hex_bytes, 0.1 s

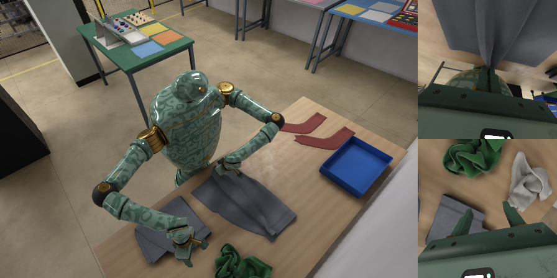R -132 993 263, 12 98 -15, -13 -13 -98, 67. L -10 1078 718, -32 88 36, -75 0 -66, 4. Base. Camera 1975, -5 75 66, 100 6 0

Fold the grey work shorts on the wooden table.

7F87FC80680080080064780B81F80E81B8027F1FAD800800800
